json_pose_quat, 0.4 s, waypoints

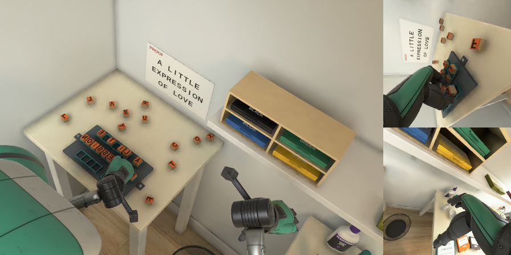R 544 -54 273, 0 0 -100, 100 0 0, 96, tips 15 -12 123, 21 106 124, 4 106 125, -13 107 122, -28 104 102. L 313 343 50, -24 54 -81, -91 -41 0, 10, tips 15 -28 124, 15 -62 125, 6 -45 63, -10 -42 56, -22 -41 51. Base. Camera 132 -235 1060, 39 50 -77, 87 -47 13
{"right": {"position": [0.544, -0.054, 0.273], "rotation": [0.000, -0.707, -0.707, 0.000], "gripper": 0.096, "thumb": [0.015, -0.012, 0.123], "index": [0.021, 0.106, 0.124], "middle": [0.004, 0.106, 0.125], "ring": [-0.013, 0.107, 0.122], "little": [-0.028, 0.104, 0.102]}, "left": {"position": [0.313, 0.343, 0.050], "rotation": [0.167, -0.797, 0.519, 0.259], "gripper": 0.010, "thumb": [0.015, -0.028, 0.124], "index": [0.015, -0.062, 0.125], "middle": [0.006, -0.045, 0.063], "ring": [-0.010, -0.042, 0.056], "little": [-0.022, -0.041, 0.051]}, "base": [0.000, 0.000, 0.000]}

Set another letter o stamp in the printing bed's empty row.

{"left": {"position": [0.315, 0.344, 0.044], "rotation": [0.164, -0.802, 0.512, 0.261], "gripper": 0.000, "thumb": [0.017, -0.043, 0.120], "index": [0.017, -0.049, 0.121], "little": [-0.022, -0.041, 0.052]}}
